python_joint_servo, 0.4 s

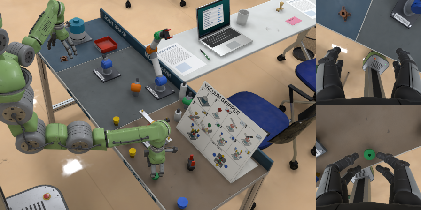R joints 18 8 58 29 141 117 -129, 554 -355 65, 0 0 -100, -31 -95 0, 41, tips 18 -30 147, 18 27 147, -18 27 147, -18 -27 147. L joints 38 -8 84 35 125 142 -152, 440 475 186, 3 0 -100, 53 -85 1, 126, tips 18 74 147, 18 -74 147, -18 -74 147, -18 74 147. Torso joints 745. Base. Camera -2 -1156 1400, 40 60 -70, 87 -50 7
right.servo_j([0.322, 0.134, 1.009, 0.513, 2.464, 2.034, -2.258])
right.gripper.move(0.041)
right.move_thumb(0.018, -0.030, 0.147)
right.move_index(0.018, 0.027, 0.147)
right.move_middle(-0.018, 0.027, 0.147)
right.move_ring(-0.018, -0.027, 0.147)
left.servo_j([0.668, -0.131, 1.464, 0.613, 2.185, 2.487, -2.652])
left.gripper.move(0.126)
left.move_thumb(0.018, 0.074, 0.147)
left.move_index(0.018, -0.074, 0.147)
left.move_middle(-0.018, -0.074, 0.147)
left.move_ring(-0.018, 0.074, 0.147)
torso.move(0.745)
base.move(0.000, 0.000, 0.000)

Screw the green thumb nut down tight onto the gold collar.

right.servo_j([0.322, 0.133, 0.998, 0.517, 2.471, 2.020, -2.251])
right.gripper.move(0.027)
right.move_thumb(0.018, -0.027, 0.147)
right.move_middle(-0.018, 0.027, 0.146)
right.move_ring(-0.018, -0.026, 0.146)
left.servo_j([0.669, -0.133, 1.466, 0.613, 2.184, 2.487, -2.652])
